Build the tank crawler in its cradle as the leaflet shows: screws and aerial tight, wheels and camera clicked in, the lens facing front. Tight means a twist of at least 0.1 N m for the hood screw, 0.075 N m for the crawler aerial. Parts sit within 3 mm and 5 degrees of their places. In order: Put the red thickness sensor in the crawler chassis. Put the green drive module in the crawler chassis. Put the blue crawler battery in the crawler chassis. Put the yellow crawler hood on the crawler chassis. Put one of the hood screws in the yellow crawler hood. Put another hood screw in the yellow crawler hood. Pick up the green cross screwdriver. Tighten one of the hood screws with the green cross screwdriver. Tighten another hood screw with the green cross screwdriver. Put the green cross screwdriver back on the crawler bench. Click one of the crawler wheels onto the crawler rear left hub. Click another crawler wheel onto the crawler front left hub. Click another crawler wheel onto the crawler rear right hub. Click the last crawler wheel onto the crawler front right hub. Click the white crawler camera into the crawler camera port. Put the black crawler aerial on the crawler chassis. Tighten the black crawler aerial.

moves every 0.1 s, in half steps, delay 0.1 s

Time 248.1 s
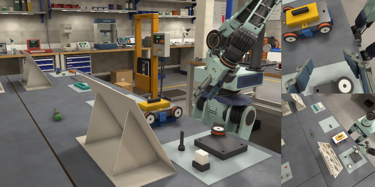C514 R565567494468581549584500554076e634458515

R539540475508502503500
R536546476504502500500
R530548479
R529550481
R525546483
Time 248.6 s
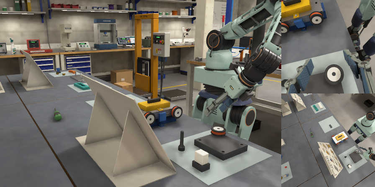C514 R575579487466576555584499554076e640473507

R522538484
R513522490
R504506498
hold
hold
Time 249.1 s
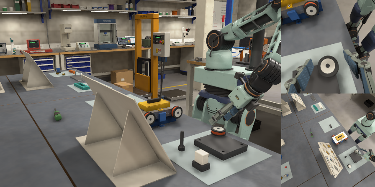C514 R579586485466577554584499554076e641479505

R493516499
R488530496
R490536496
R495536498498498501500
R497532499
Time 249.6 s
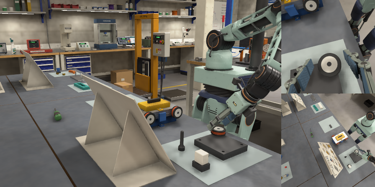C514 R577592484466577554584499554076e640482502

R500528500
R500518500500500500500
hold
hold
R500502500500500500460
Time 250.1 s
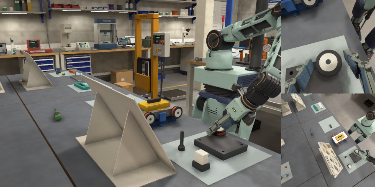C514 R577597484465577554584500554076e640486501

R500502500500500500460
R500502500500500500460
R503502503501500497460
R503504503501500497460
R500504500501500497490
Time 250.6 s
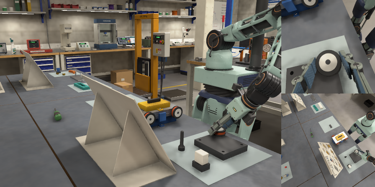C514 R577596484465577553584501554056e641486501

R500504500501500497490
R500504500501500497490
hold
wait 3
R501486502
R501466502
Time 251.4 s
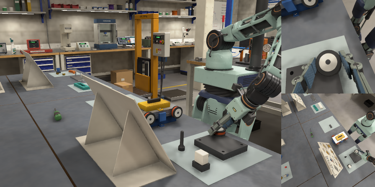C514 R577596484465577554584500554056e640486501

R498446501500500500500
R495436504498500501500
R480436526489500494500
R463444552479500485500
R453456568473502481500e460390560
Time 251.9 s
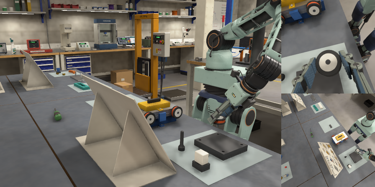C514 R575583486467580550584500555056e639473507

R450466571471502482500
R450468571471500482500
R449468574470500480500
R449468574470502480500
R449468574470502480500
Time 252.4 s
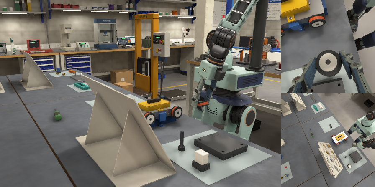C514 R561573506484596525584500554056e621443526

R449470574470500480500
R449472574470500480500
R449476574470500480500
R450482573471500482500
R451488570471500482500e447502509
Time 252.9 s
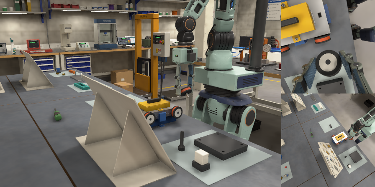C514 R547565526504600494584500554056e595428554

R451494568473500483500
R450498567473500483500
R449500569471500482500
R448502572469500483500
R449506574469500483500
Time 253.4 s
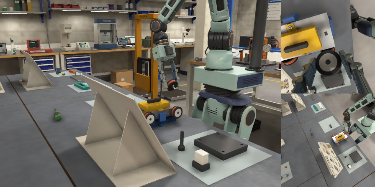C514 R534564545521592467585500553056e574433551

R449518576468500481500
R448534578470500480500
R452552572471500482500e364612559
R458564565474502485500e385618568
R469572545483502490500
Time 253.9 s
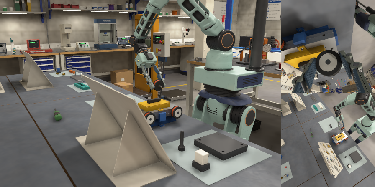C514 R520571566537572442584500554056e534458560

R483576527490502496500
R495574509
R501570497500500500500
R507552486
R513528479
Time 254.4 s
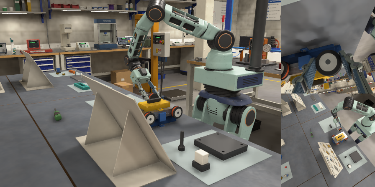C514 R515591572541563434585500553056e518480571

R511508485
hold
R500500500
hold
hold
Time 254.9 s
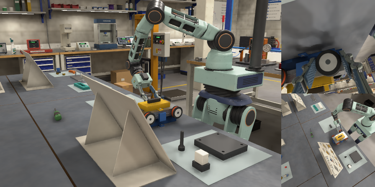C514 R517595569541564435585500553056e518481569

R505498496500502500500e501500491
R511498489
R511500485502502499500
R509500485
R510498483
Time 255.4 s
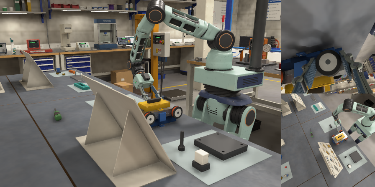C514 R519595567540564435585500552056e518480567

R513500479
R513500479
R511500485
R509500485
hold
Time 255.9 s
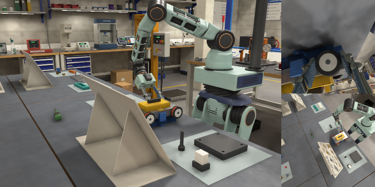C514 R521595564539565435586500552056e520478565

R503500492
R498500501
R495500504
hold
hold
R498500501
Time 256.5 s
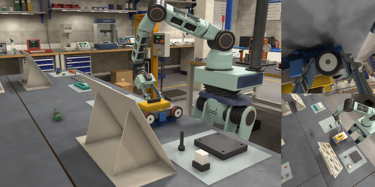C514 R521595564540564435586500552056e520479565

R499500498500500500517
hold
hold
hold
R499498503
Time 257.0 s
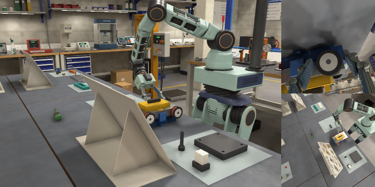C514 R521595563540564435586500552073e520479565

R492484516
R484466529
R481442523
R488422503e527450491
R499414477500498500500e541436474
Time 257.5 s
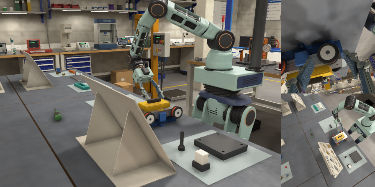C514 R518585568539565435586500552073e521474567

R509414455499496503486e553428465
R518424434500488506500
R522446417503478512500
R523472406503470518500
R523490399505464522500
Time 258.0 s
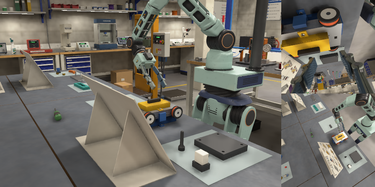C514 R521566551542569441579505561059e537455557

R525498399505460522500
R526500398506460524500
R525500399504462524500e567474452
R525500399504462524500
R524502397506460524500
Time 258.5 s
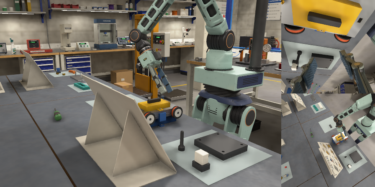C514 R528566523543581461548516586059e556445543

R525500399506460524500
R525500399504462524500
R525500399505462526500
R523500399506462526500
R523500399506462524500e549510456
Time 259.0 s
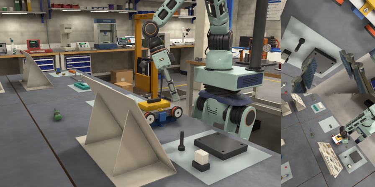C514 R535566495534592481508517598059e571442533

R524502397504462524500e548516454
R525502399504462524500e546520455
R523500399504462524500
R523502399504462524500
R524506401505464522500
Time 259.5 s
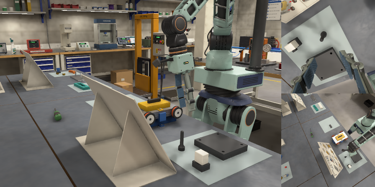C514 R541566467516599496468509594059e584448520

R522510408504468520500
R518518423502478514500
R514526440499486509500
R511534450498492505500
R511538454
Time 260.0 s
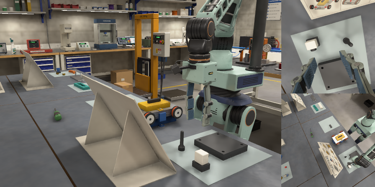C514 R547571445502600502447500585059e591459508

R510540457
R509540459
R508538462
R508532468
R506518482
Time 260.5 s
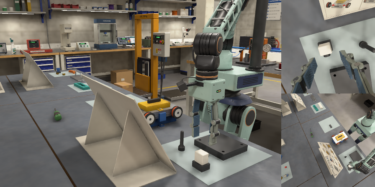C514 R549581434502600501447500585059e590470500

hold
hold
hold
R492518497
R485536495501500502500e495532483
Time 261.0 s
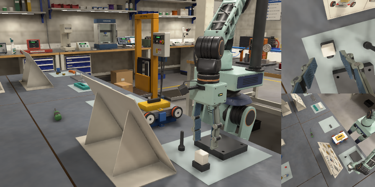C514 R550583432502600500447500585059e590473498

R486544497
R493540499
R498536501
R500532500
R500522500
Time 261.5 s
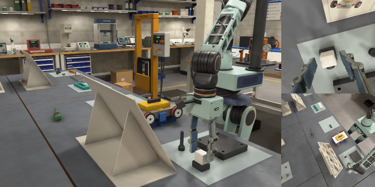C514 R547594432501600501447499585059e588480495

hold
hold
R500498500500500500460
R500500500500500500460
R500500500500500500460
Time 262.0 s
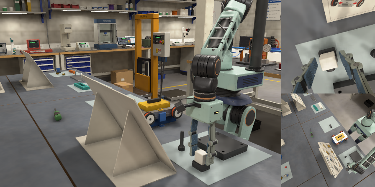C514 R547596432501600501447500585053e588481494

R500500500500500500460
R500500500500500500464
hold
hold
hold
R500480500
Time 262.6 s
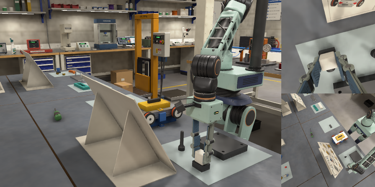C514 R547596432501600501447500585034e588481494

R500458500
R500436500
R501424502
R500408504502500499500
R498402512
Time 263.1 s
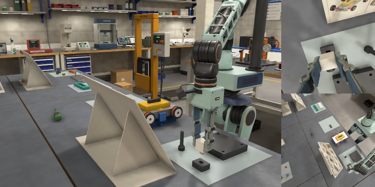C514 R547583432501600501447500585034e589474498

R495418539
R493442570e517432545
R490468591e516432549
R489488602e509438553
R488500605e504446550
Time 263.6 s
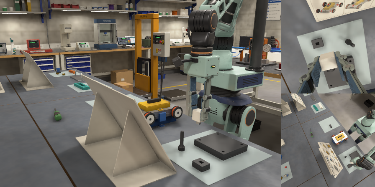C514 R546564446501600500447500585034e592456509

R488500605e502452551
R488500605
R488500605
R488498605
R488498605
